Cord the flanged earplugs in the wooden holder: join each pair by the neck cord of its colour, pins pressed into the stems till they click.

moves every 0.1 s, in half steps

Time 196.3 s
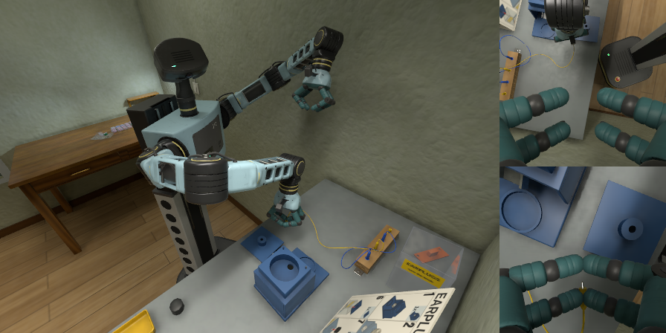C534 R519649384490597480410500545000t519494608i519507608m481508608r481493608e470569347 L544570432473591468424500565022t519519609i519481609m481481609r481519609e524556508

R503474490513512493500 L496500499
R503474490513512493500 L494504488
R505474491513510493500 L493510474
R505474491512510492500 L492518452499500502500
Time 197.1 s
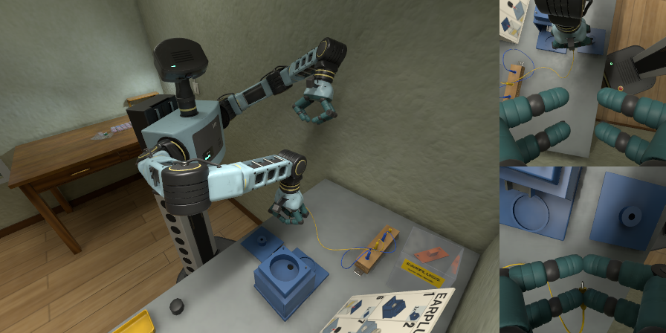C534 R520642381497600495417500556000t519494608i519507608m481508608r481493608e462568340 L542577418468588464424499565022t519519609i519481609m481481609r481519609e526560499

R506474492512512492500 L488586426466502529500
R506474492512512492500 L488594442464502532500
R505474494512510492500 L491596451462502531500
R503474493512512492500 L492602455462500531500
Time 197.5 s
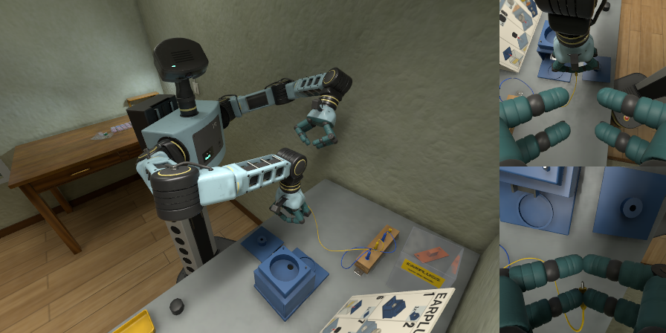C534 R522638380502600502421500561000t519494608i519507608m481508608r481493608e458568337 L540591406454573450425499566022t519519609i519481609m481481609r481519609e530572499

R503476493512512492500 L492606455462500531500
R503478493510510490500 L491610451465500531500e506602489
R503480493509508492500 L486614447467502528500e498600478
R504484495508506493500 L476600447476500520500e495578471
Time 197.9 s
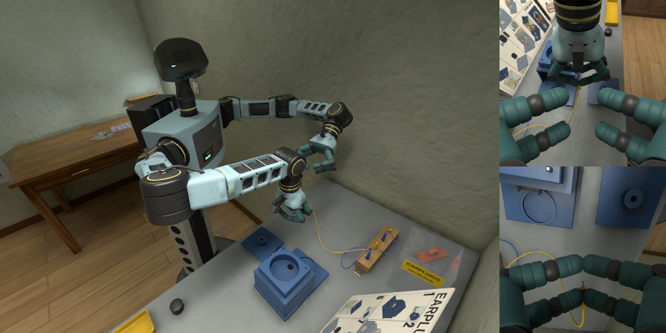C534 R523634378507599508424500566000t519494608i519507608m481508608r481493608e454568335 L539607398443554438426499567022t519519609i519481609m481481609r481519609e532588498

R503488497 L469582449
R500492500503504497500 L466558457
L469538465
L476520478
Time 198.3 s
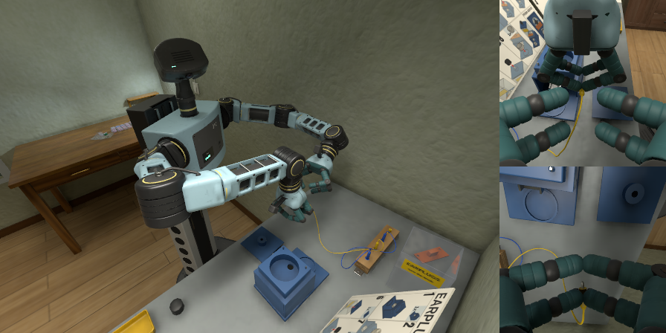C534 R523633378509599510426500567000t519494608i519507608m481508608r481493608e453569334 L534619390441547435426500567022t519519609i519481609m481481609r481519609e531596494

hold
hold
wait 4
L499498504
hold
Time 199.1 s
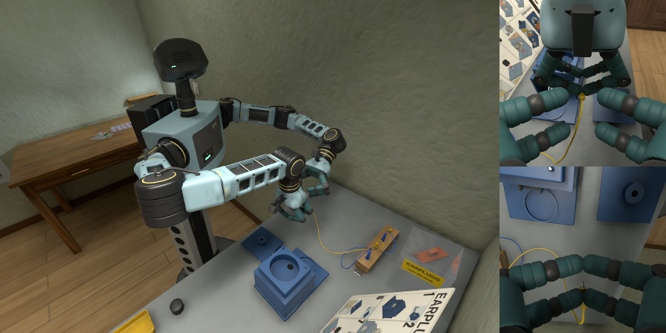C534 R523633378509599510426500568000t519494608i519507608m481508608r481493608e453569334 L533620388441547435426500567022t519519609i519481609m481481609r481519609e530597493

R497498503
hold
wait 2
L489506491
L479514481
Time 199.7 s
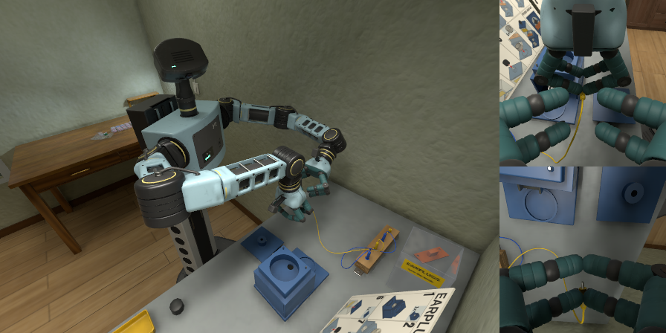C534 R523632378509599510426500568000t519494608i519507608m481508608r481493608e453569334 L532620388441547435426500567022t519519609i519481609m481481609r481519609e530597493

L468522469
L462526464
L465524467
L470520473
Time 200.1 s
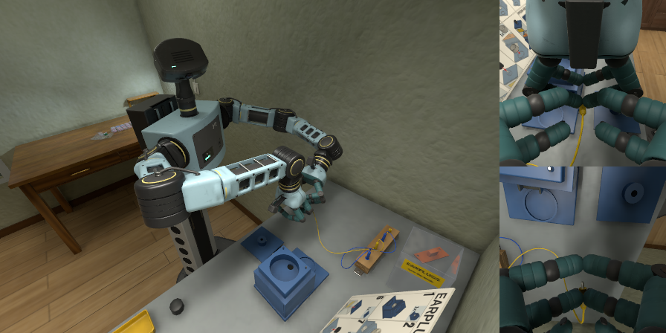C534 R523633378509599510426500568000t519494608i519507608m481508608r481493608e453569334 L527624383441547435426500567022t519519609i519481609m481481609r481519609e529599489

L481512485
hold
hold
hold
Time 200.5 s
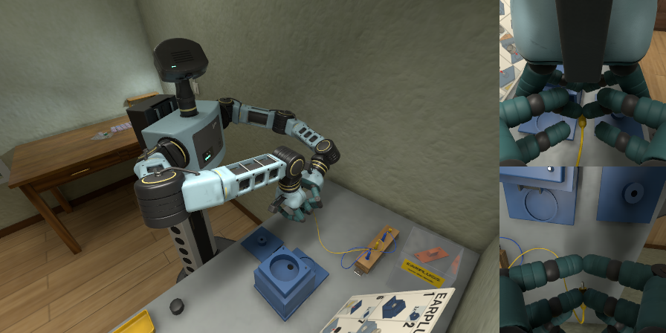C534 R523633378509599510426500568000t519494608i519507608m481508608r481493608e453569334 L525626380441547435426500567022t519519609i519481609m481481609r481519609e529600488

hold
L497494503
L499492504t500495500i500505500m500505500r500495500
hold
Lt500495500i500505500m500505500r500495500
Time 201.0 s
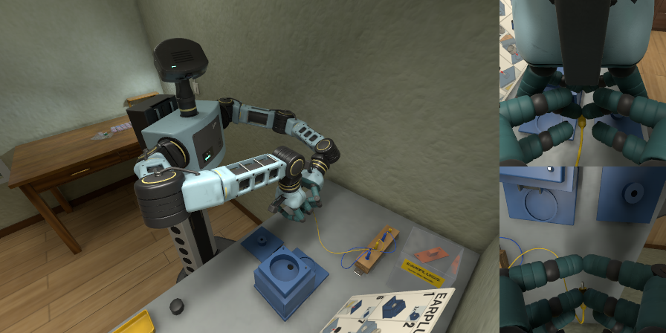C534 R523633378509599510426500568000t519494608i519507608m481508608r481493608e453569334 L525625381441547435426500567014t519515609i519484609m481484609r481516609e529600488

L499496502t500495500i500505500m500505500r500495500
Lt500495500i500505500m500505500r500495500
Lt500495500i500505500m500505500r500495500
Lt500495500i500505500m500505500r500495500
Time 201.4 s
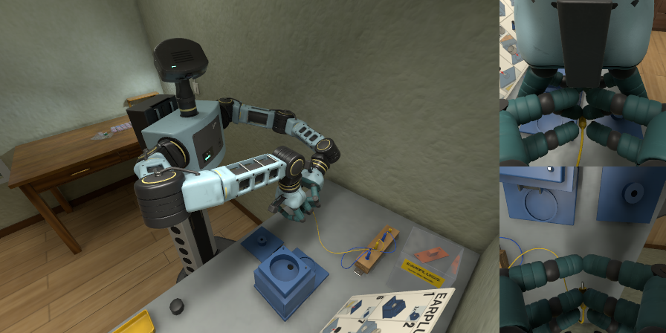C534 R523633378509599510426500568000t519494608i519507608m481508608r481493608e453569334 L525625380441547435426500567004t519510609i519490609m481490609r481511609e529599488

Lt500495500i500505500m500505500r500495500
Lt500495500i500505500m500505500r500495500
Lt500495500i500505500m500505500r500495500
Lt500495500i500505500m500505500r500497500
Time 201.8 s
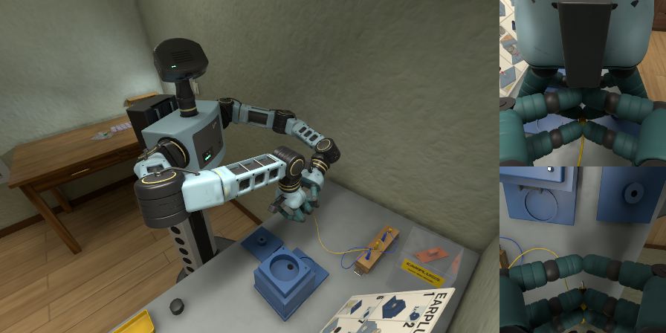C534 R523633378509599510426500568000t519494608i519507608m481508608r481493608e453569334 L526625380441547435426500567000t519505610i519493610m481493610r481507610e529599488

Lt500495499i500506499m500501499r500500499
Rm500498499 Li500507498
Lt500497497i500504496m500504497r500496497
Lt500495496i500507494m500507496r500493496
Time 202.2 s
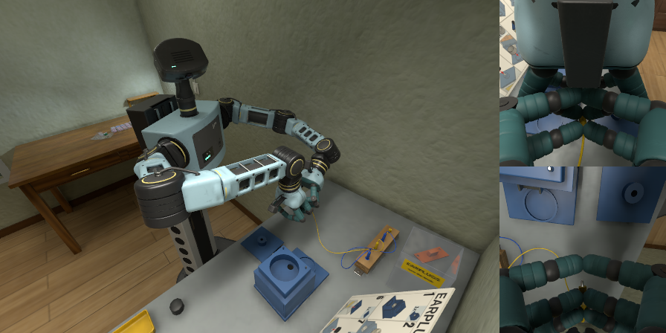C534 R523632378509599510426500567000t519494608i519507608m481508608r481493608e453569334 L525625380441547435426500567000t519505611i519493612m481494610r481507610e529599488

Lt500495495i500508493m500508495r500492496
Li500507495m500506496r500494497
Lr500494496
hold
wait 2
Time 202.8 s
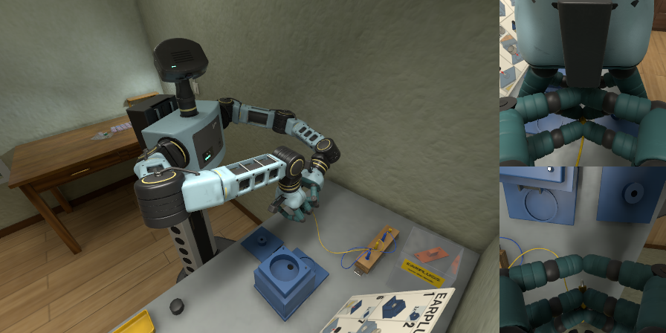C534 R523633378509599510426500568000t519494608i519507608m481507608r481493608e453569334 L526625380441547435426500567000t519504610i519493611m481494610r481507610e529599488

hold
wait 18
Rt500499500i500500499m500500499r500500499
Rt500495500i500504500m500504500r500496500
Rt500491501i500508501m500508501r500492501
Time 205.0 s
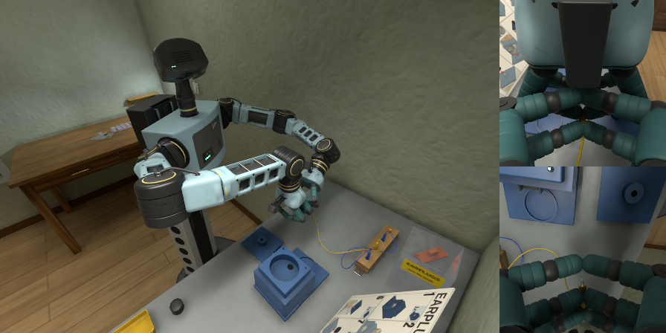C534 R523633378509599510426500568000t519492608i519508608m481508608r481492608e453569334 L525625380441547435426500567000t519504610i519493611m481494610r481507610e529599488

Rt500492501i500508501m500508501r500492501
hold
hold
hold
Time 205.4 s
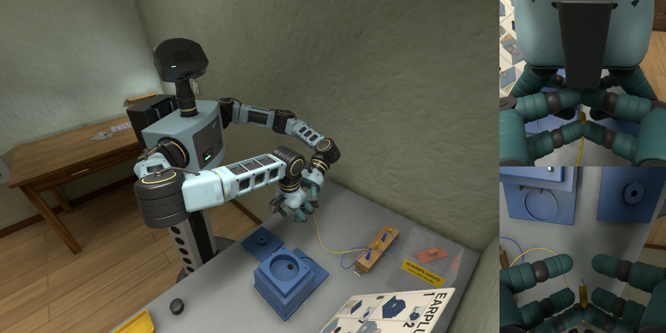C534 R523633378509599510426500568015t519484609i519515609m481516609r481484609e453569334 L525625380441547435426500567000t519504610i519493611m481494610r481507610e529599488

Ri500501500
R499494502
R497486500
R497472500e497486503 L504494511
R496460499 L512488520
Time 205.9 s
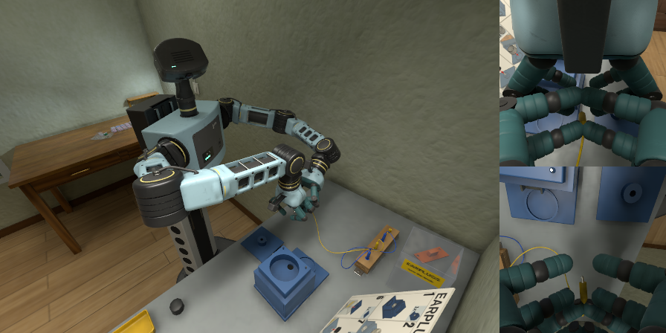C534 R523630378509599510426500568015t519484609i519516609m481516609r481484609e452568334 L526624381441547435426500567000t519504610i519493611m481494610r481507610e529599488

R491458492 L525478533501502498500
R484464482 L534472543503502497500e508478519
R477468468499498502500 L541476551507506488500e508466519
R470468455497496503500 L543484555515510479500
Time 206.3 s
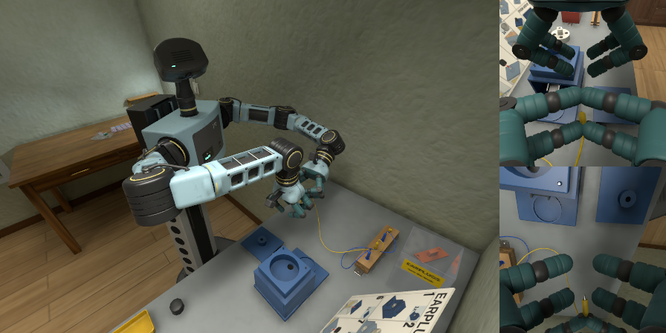C534 R521624374509599510426500567015t519484609i519516609m481516609r481484609e449566333 L532621388442551437427501568000t519504610i519493611m481494610r481507610e530596491

R468466451492488507500 L540490555521514468500
R469468452486476511500 L539496554526516464500
R472470455479468516500 L535502552527518463500
R477470456476464517500 L534504548527518463500
